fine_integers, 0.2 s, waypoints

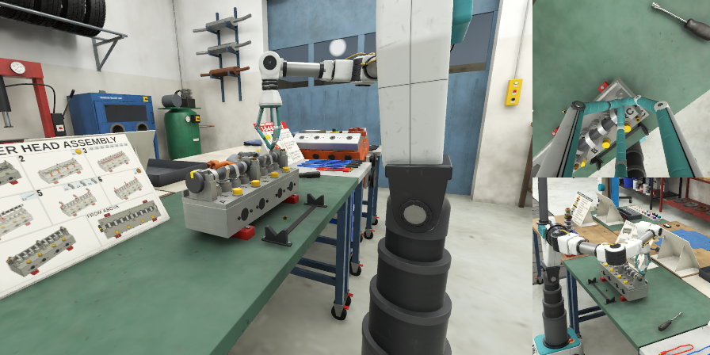R 504 -317 971, 1 1 -100, -94 -35 -1, 0, tips 0 -4 198, 6 1 198, -6 2 198. Base. Camera -12 522 1083, 53 -82 -23, -84 -54 -4
50431,-31706,97101,-25681,17888,-1,0,0,-398,19787,567,120,19827,-581,248,19828,0,0,0

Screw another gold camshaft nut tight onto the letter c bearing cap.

50449,-31697,96307,-21659,22712,-42,6114,0,2750,18132,-3568,-2118,17228,3675,-2095,17228,33,-35,2
